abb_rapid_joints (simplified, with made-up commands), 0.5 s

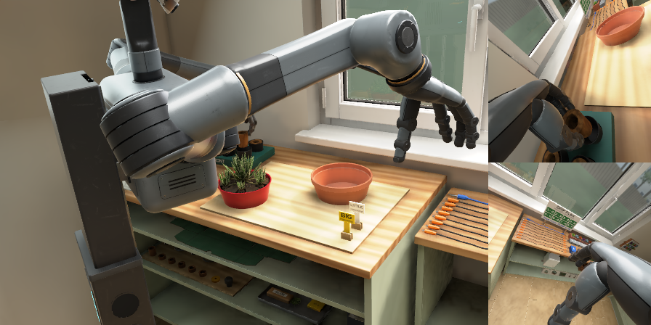R joints 87 146 -72 136 113 -60 12, 383 -448 1205, 0 0 -100, 100 0 0, 96, tips 17 -13 122, 29 106 123, 6 107 125, -18 107 121. L joints 17 103 -41 91 134 -37 -48, 493 548 932, -1 -1 -100, -91 42 0, 41, tips 17 -13 124, 26 -72 125, 6 -71 125, -13 -42 56. Torso joints 687. Base. Camera -189 -998 1520, 37 84 -39, 89 -44 -10
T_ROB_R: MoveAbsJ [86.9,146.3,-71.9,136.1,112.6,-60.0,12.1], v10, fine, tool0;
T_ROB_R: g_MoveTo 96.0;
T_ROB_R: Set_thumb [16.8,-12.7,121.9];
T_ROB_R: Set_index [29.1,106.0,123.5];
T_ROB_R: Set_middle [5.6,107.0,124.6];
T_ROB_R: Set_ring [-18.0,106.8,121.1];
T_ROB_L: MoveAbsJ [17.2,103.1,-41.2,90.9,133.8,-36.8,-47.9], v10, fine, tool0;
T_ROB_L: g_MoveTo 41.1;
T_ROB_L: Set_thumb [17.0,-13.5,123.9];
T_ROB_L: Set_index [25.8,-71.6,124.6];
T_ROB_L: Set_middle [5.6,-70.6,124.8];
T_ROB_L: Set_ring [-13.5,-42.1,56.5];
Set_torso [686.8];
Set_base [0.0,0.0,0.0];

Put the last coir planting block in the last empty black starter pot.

T_ROB_R: Set_index [29.1,105.9,123.5];
T_ROB_L: MoveAbsJ [17.2,101.0,-41.7,90.0,131.8,-36.0,-47.6], v30, fine, tool0;
T_ROB_L: g_MoveTo 26.3;
T_ROB_L: Set_thumb [17.7,-24.9,122.9];
T_ROB_L: Set_index [25.8,-67.0,123.7];
T_ROB_L: Set_middle [5.6,-63.9,122.7];
T_ROB_L: Set_ring [-13.3,-41.3,57.0];
Set_base [0.0,0.1,0.0];
